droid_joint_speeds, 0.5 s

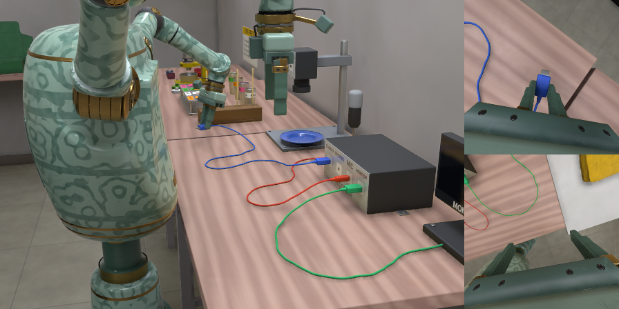R joints -6 133 24 113 164 -100 64, 350 -322 370, 0 0 -100, 0 -100 0, 110. L joints 0 105 -35 90 139 -84 -141, 233 587 79, -27 -15 -95, -48 88 0, 24. Torso joints 465. Base. Camera 213 -1271 591, 6 95 -32, 100 -7 -2

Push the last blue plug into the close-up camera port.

[0.00, 0.00, 0.00, 0.00, 0.00, 0.00, 0.00, 0.00, -0.16, 0.06, 0.23, -0.18, 0.35, -0.09, 0.54, 1.00, 0.001, 0.000, 0.000, 0.000]
